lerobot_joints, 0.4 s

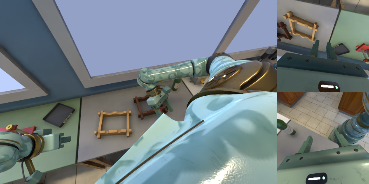R joints 29 67 -55 118 148 -139 91, 171 -326 196, -75 3 -66, -12 98 18, 73. L joints 80 40 -98 122 80 -75 75, 394 78 224, 22 -29 -93, 58 81 -12, 26. Torso joints 399. Base. Head -45 52. Camera 99 -53 689, 44 -43 -79, -71 -71 0
{"right_j1.pos": 29.1, "right_j2.pos": 67.3, "right_j3.pos": -55.4, "right_j4.pos": 118.4, "right_j5.pos": 147.7, "right_j6.pos": -138.8, "right_j7.pos": 90.6, "right_grip.pos": 66, "left_j1.pos": 79.8, "left_j2.pos": 39.8, "left_j3.pos": -98.3, "left_j4.pos": 122.5, "left_j5.pos": 79.6, "left_j6.pos": -74.8, "left_j7.pos": 75.1, "left_grip.pos": 23, "t1.pos": 398.6, "forward.pos": 0.0, "left.pos": 0.0, "turn_left.pos": 0.0, "pan.pos": -44.9, "tilt.pos": 52.0}

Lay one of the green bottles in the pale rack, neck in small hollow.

{"right_j1.pos": 39.0, "right_j2.pos": 68.8, "right_j3.pos": -76.0, "right_j4.pos": 113.5, "right_j5.pos": 141.6, "right_j6.pos": -145.8, "right_j7.pos": 83.6, "right_grip.pos": 66, "left_j1.pos": 82.0, "left_j2.pos": 43.7, "left_j3.pos": -99.2, "left_j4.pos": 126.8, "left_j5.pos": 81.3, "left_j6.pos": -77.4, "left_j7.pos": 72.9, "left_grip.pos": 23, "t1.pos": 398.6, "forward.pos": 0.0, "left.pos": -0.1, "turn_left.pos": 0.0, "pan.pos": -44.9, "tilt.pos": 52.0}
